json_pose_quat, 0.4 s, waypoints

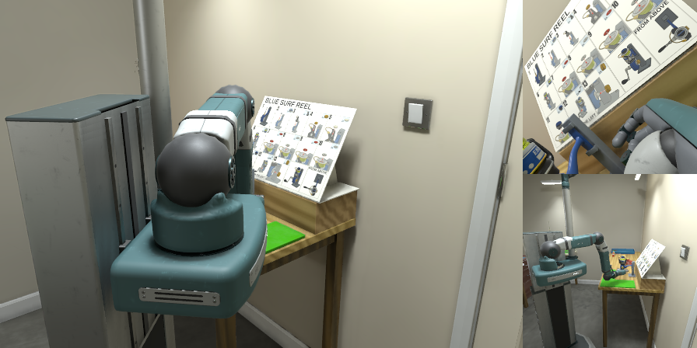R 13 665 911, -62 78 -6, 79 62 -2, 24, tips 16 20 107, 16 75 108, 6 43 75. Base. Camera 225 -571 1391, -11 95 -30, 99 12 0
{"arm": {"position": [0.013, 0.665, 0.911], "rotation": [0.620, -0.325, -0.652, -0.293], "gripper": 0.024, "thumb": [0.016, 0.020, 0.107], "index": [0.016, 0.075, 0.108], "middle": [0.006, 0.043, 0.075]}, "base": [0.000, 0.000, 0.000]}

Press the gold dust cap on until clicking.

{"done": true}
